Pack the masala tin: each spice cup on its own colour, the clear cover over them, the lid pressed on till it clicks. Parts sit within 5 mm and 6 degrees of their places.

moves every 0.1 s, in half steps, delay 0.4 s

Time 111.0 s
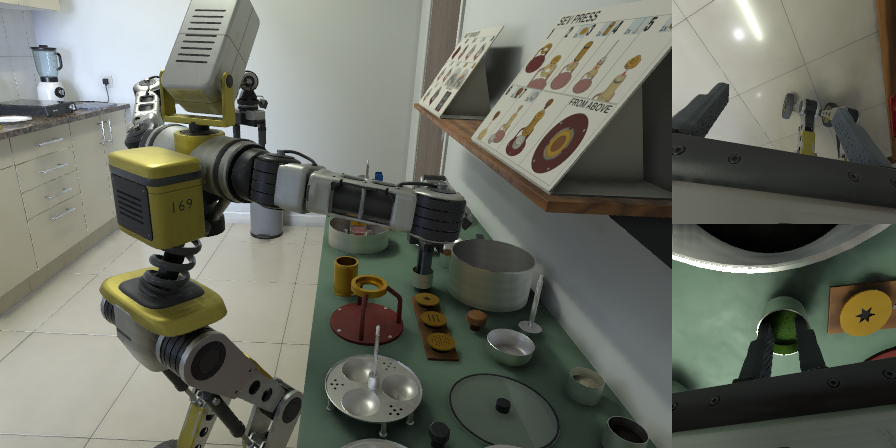C520 R557624495500600500510500401024e544561425 L430578617500600500578500437110e365535590

R432464583500514500500
R430472584500514500500
R430474586500516500500
R432478585500516502500
R432482585500516502500
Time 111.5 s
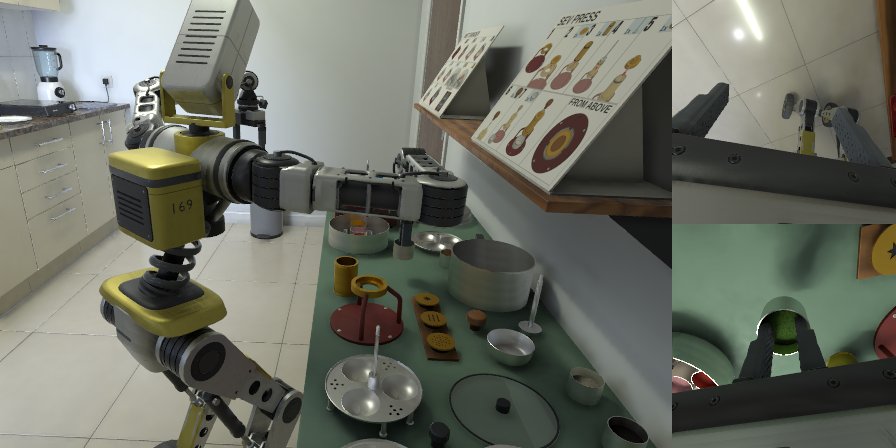C520 R546612508500600500502500400024e548558438 L430578617500600500578500437110e365535590

R430488588502516500500
R430496588502514500500e474486600
R436506583500512500500e469494593
R444514577500510500500e464502585
R456516555502506500500
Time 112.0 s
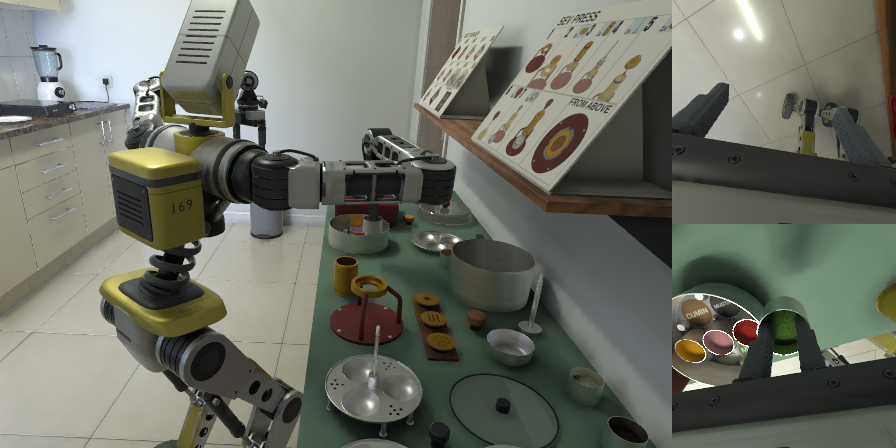C520 R526605533500600499487499401024e548556465 L430578617500600500578500437110e365535590

R473512534502504500500
R489506515
hold
hold
R500498500
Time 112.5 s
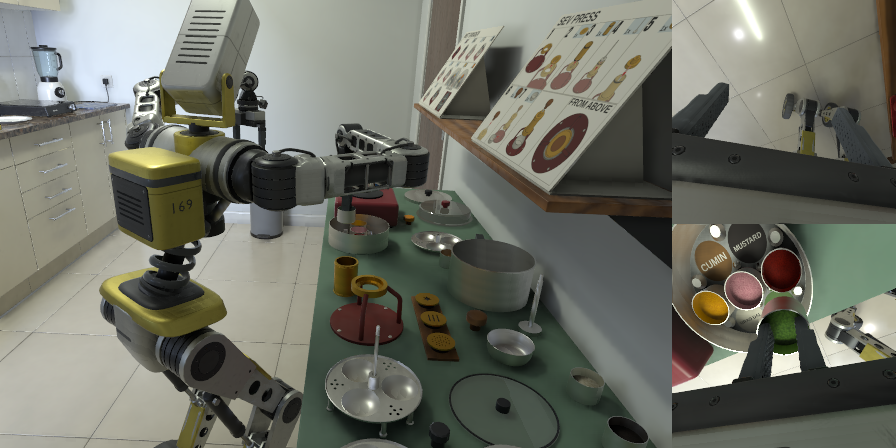C520 R510607554500600500477500403024e540555488 L430578618500600500578500437110e365535590

R500500500
R500512502
R500530502
R500554502
R500570500
R502562500
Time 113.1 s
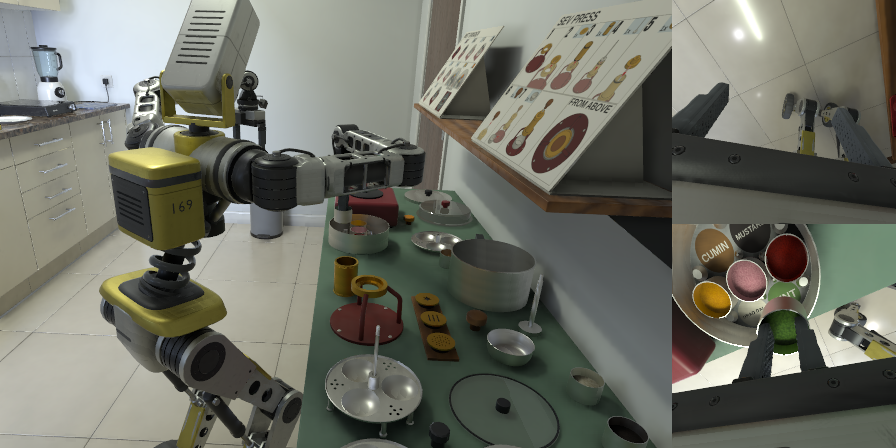C520 R509608556500600500476500403024e539556490 L430578617500600500578500437110e365535590

R500546500
R500532500
R500524500
hold
R500504500
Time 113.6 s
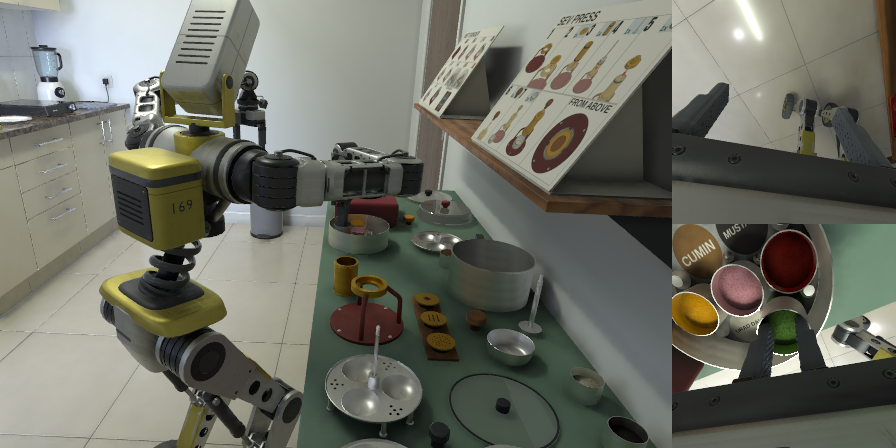C520 R509620556500600500476500403024e539562490 L430578617500600500578500437110e365535590

R500500500500500500490
hold
hold
hold
hold
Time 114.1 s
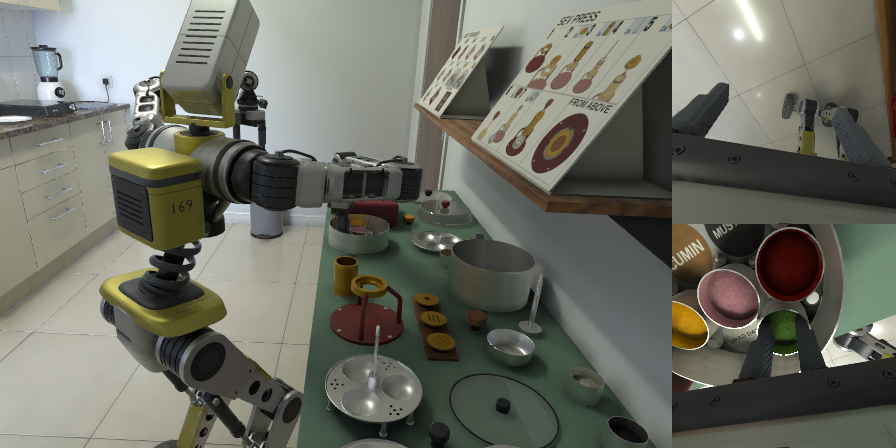C520 R509626556500600500476500403024e538565490 L430578617500600500578500437110e365535590

hold
R500486500
R500470500
R500454500
R504446498
R517450493500502498500
R537464485
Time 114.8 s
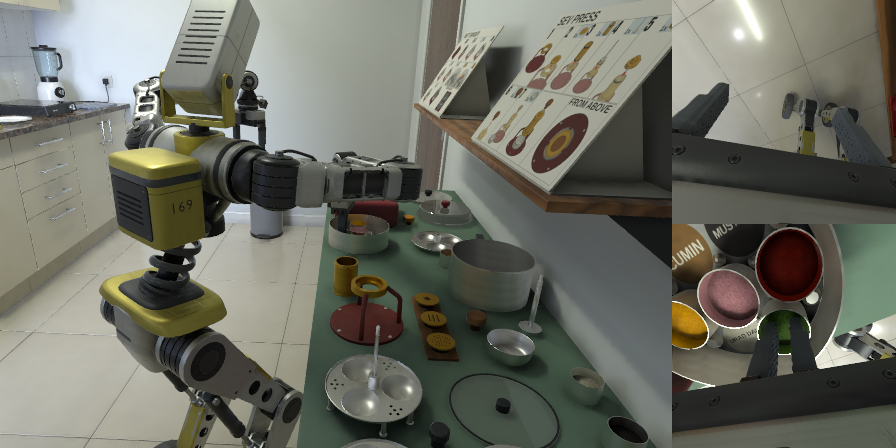C520 R509625556500600500476500403014e538565490 L430578617500600500578500437110e365535590

R564472477498504494500
R588478467497506492500
R599486460497506490500
R603496460495506488500
R605504460495508486500
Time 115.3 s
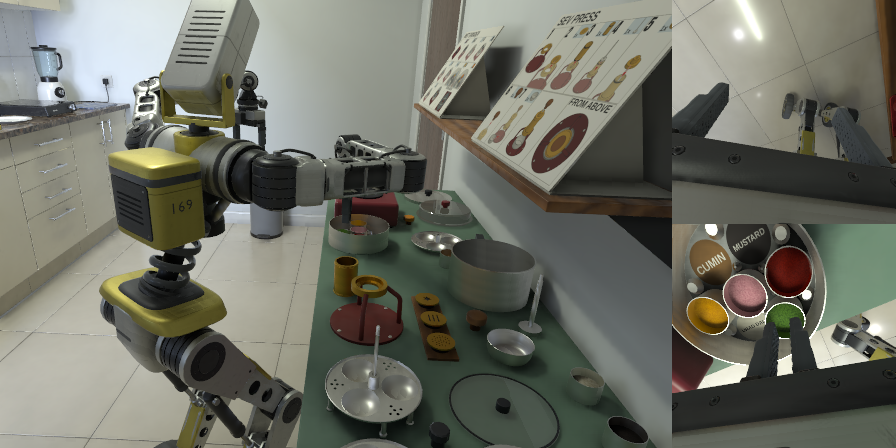C520 R513613554501600500475500403014e540559488 L430578617500600500578500437110e365535590

R605508460495508486500
R605512460495508486500
R605514460497508486500
R603516460497508488500
R603516460495508488500
